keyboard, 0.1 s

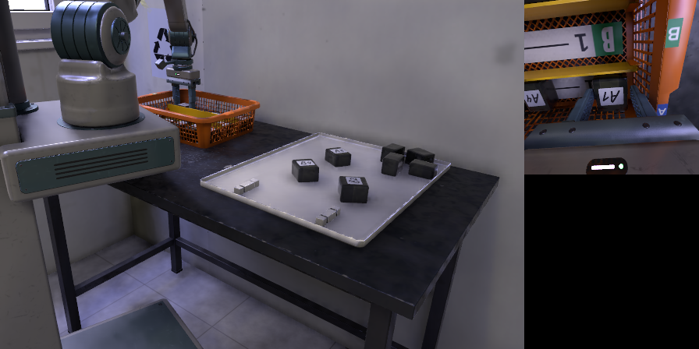R -251 332 1395, 1 100 0, -82 1 57, 58. Base. Camera 379, 1 38 92, 100 -3 0

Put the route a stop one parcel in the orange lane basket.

> r3 z7
